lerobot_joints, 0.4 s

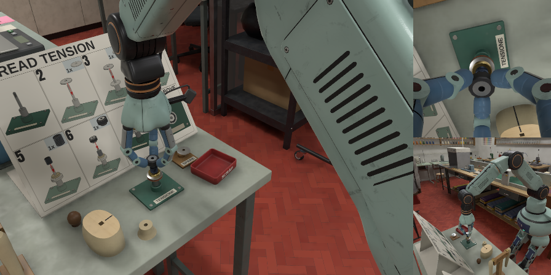R joints -2 37 83 0 52 -148, 567 19 91, 1 0 -100, -87 50 -1, 21, tips 0 -19 147, 16 9 146, -16 9 146. Torso joints 286. Base. Camera 35 195 527, 71 -40 -58, -50 -87 -1
{"j1.pos": -1.9, "j2.pos": 37.3, "j3.pos": 82.9, "j4.pos": -0.2, "j5.pos": 52.1, "j6.pos": -148.3, "grip.pos": 15, "thumb_x.pos": 0.0, "thumb_y.pos": -18.9, "thumb_z.pos": 146.7, "index_x.pos": 15.9, "index_y.pos": 9.2, "index_z.pos": 146.2, "middle_x.pos": -15.9, "middle_y.pos": 9.1, "middle_z.pos": 146.0, "t1.pos": 285.6, "forward.pos": 0.0, "left.pos": 0.0, "turn_left.pos": 0.0}

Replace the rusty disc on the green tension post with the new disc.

{"j1.pos": -1.9, "j2.pos": 37.5, "j3.pos": 82.5, "j4.pos": -0.2, "j5.pos": 52.4, "j6.pos": -168.1, "grip.pos": 16, "thumb_x.pos": 0.0, "thumb_y.pos": -21.4, "thumb_z.pos": 146.7, "index_x.pos": 17.8, "index_y.pos": 9.8, "index_z.pos": 146.3, "middle_x.pos": -18.0, "middle_y.pos": 9.8, "middle_z.pos": 146.1, "t1.pos": 285.6, "forward.pos": -0.2, "left.pos": 0.1, "turn_left.pos": 0.0}
